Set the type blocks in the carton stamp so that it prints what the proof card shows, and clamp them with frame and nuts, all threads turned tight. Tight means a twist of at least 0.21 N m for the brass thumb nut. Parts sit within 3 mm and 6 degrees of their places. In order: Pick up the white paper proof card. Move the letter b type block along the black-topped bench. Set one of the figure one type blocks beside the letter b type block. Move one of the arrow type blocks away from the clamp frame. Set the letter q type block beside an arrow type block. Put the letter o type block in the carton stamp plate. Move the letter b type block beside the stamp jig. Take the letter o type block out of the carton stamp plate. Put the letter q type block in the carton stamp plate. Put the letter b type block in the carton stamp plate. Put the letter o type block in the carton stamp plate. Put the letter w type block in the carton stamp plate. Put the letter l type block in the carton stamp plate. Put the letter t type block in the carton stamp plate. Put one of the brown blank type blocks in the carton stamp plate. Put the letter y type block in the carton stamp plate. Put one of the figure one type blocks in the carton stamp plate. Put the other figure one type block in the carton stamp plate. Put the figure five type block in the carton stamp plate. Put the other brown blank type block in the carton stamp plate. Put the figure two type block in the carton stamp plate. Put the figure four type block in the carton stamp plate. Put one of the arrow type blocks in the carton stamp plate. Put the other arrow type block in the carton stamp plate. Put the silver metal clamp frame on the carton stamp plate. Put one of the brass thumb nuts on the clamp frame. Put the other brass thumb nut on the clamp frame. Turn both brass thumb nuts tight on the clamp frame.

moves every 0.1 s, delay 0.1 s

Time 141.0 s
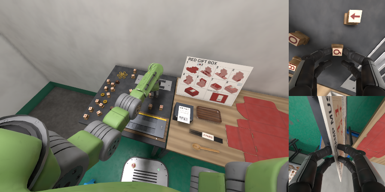C555 R659609192534593485501516599000t518493645i518507646m482507646r482494646e582599221 L515675376500600500480500598025t519521646i518480646m482479645r482520645e479604308 E508555

hold
hold
L498499499i500499501r500501500
hold
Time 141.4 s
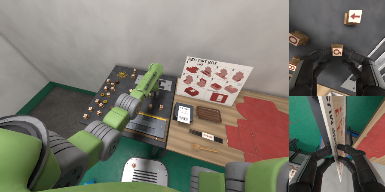C555 R659608192534593485501516599000t518493645i518507646m482507646r482494646e582599221 L515675376500600500480500598031t519524647i518476646m482477647r482523647e479604308 E508555

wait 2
Lt500494500i500506500m500506500r500494500
Lt500489500i500511500m500510500r500489500
Lt500496499i500506499m500506499r500495499
Lt500499500i500502500m500501500r500499500
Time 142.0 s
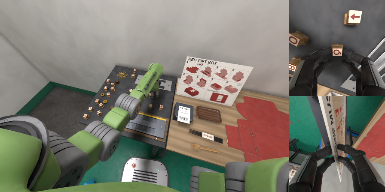C555 R659609192534593485501516599000t518493645i518507646m482507646r482494646e582599221 L515675376500600500480500598021t519518647i518481647m482482647r482517647e479604308 E508555

L499499499m500504500r500497500
Lt500493498i500508497m500507498r500493498
Lt500487496i500516494m500515495r500485495
Lt500483494i500522491m500518492r500481492
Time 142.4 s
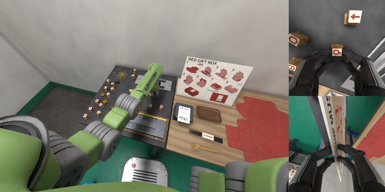C555 R659608192534593485501516599000t518493645i518507646m482507646r482494646e582599221 L515675376500600500480500598020t519518647i518482647m482487646r482513646e479604308 E508555

L498494499t500485494r500486493
L498485499t500485494i500523491r500490495
L499474495500496500500
L498465488501489501500r500491496
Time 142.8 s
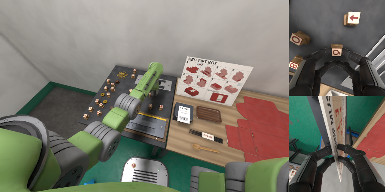C555 R659608192534593485501516599000t518493645i518507646m482507646r482494646e582599221 L515672376500600500480500598018t519516647i518482647m482494643r482506643e478604308 E508555

L498468476503476502500
L498482461504461503500
L497494452505453503500
L497498450506450502500
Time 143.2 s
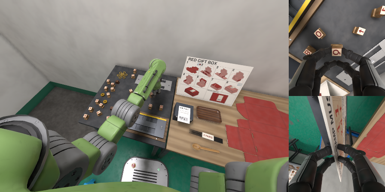C555 R659608192534593485501516599000t518493645i518507646m482507646r482494646e582599221 L514660366497600505447494585018t519516647i518482647m482494643r482506643e476604297 E508555

L497498450507450501500
L496498451508450500500
L496498451509450499500e488504463
L497499450509450499500e488510466
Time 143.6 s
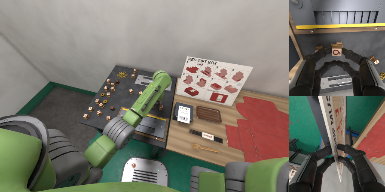C555 R660609193534593485501516599000t518493645i518507646m482507646r482494646e582599222 L512658343489599513402487515018t519516647i518482647m482494643r482506643e469607274 E508555

L497499451510450498500
L497498451512450497500
L496498451513451496500
L496500451513452495500
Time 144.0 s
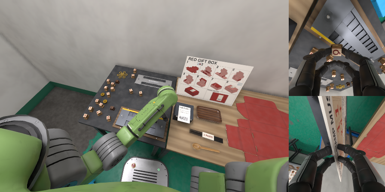C555 R660608193534593485501516599000t518493645i518507646m482507646r482494646e582599222 L511657322482596520418496443018t519516647i518482647m482494643r482506643e462608260 E508555

L497503455513456494500
L497505463511464495500
L497512476507476497500
L496523490503488499500
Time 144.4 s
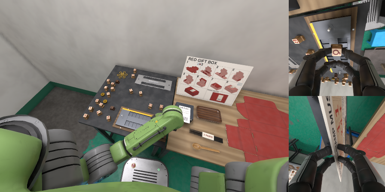C555 R660608193534593485501516599000t518493645i518507646m482507646r482494646e582599222 L510658305477594525464516408018t519516647i518482647m482494643r482506643e456610254 E508555

L496523499
L497511501
L498502500
hold
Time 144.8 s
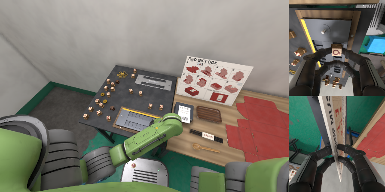C555 R660608193534593485501516599000t518493645i518507646m482507646r482494646e582599222 L509665304475593525470517406018t519516647i518482647m482494643r482506643e456612253 E508555

hold
Le501519500
Le501519500
hold
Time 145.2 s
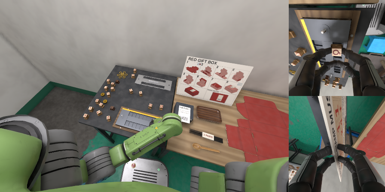C555 R660608193534593485501516599000t518493645i518507646m482507646r482494646e582599222 L509665304475594525470517406018t519516647i518482647m482494643r482506643e456613254 E508555

hold
hold
hold
hold
